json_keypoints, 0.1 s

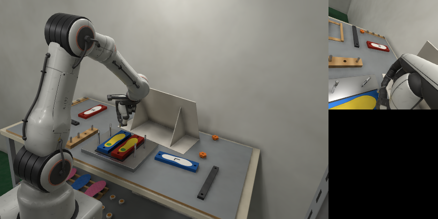R 606 107 109, 5 6 -100, 67 73 8, 0, tips 24 53 154, 26 77 155, 9 64 89, -14 61 80, -31 59 72. Base. Camera -344 -496 683, 85 34 -39, 42 -90 11
{"arm": {"points": [599.5, 99.0, 228.5, 599.0, 99.3, 108.1, 612.5, 113.9, 109.7], "thumb": [24.3, 52.8, 153.6], "index": [26.4, 77.5, 155.5], "middle": [9.5, 64.0, 88.9], "ring": [-14.3, 60.7, 79.6], "little": [-31.3, 59.2, 72.1]}, "base": [0.0, 0.0, 0.000]}

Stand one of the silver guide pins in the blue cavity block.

{"arm": {"points": [619.1, 85.5, 208.4, 619.0, 85.0, 88.0, 632.9, 99.4, 89.6], "thumb": [27.6, 73.0, 143.2], "index": [30.2, 58.6, 144.2], "middle": [9.5, 63.2, 89.6], "ring": [-14.9, 60.6, 80.0], "little": [-30.8, 59.1, 72.1]}, "base": [-0.1, 0.0, 0.000]}
